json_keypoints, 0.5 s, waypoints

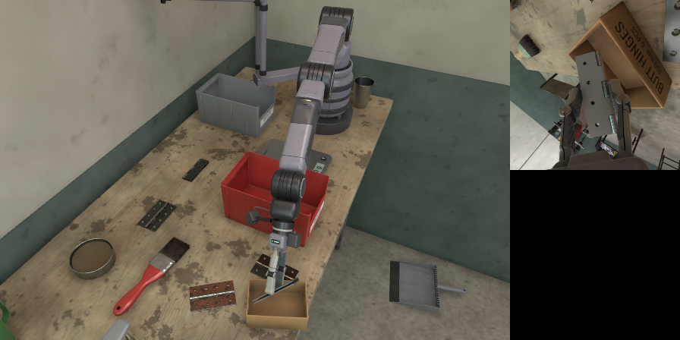R 623 -426 90, 56 -33 -76, -47 63 -61, 33. Camera 1002 -596 763, -71 24 -66, 32 95 0
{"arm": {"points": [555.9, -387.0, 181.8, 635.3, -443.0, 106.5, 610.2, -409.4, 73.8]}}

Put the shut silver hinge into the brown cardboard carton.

{"arm": {"points": [553.3, -391.3, 150.0, 636.3, -449.6, 78.4, 605.9, -410.4, 39.2]}}
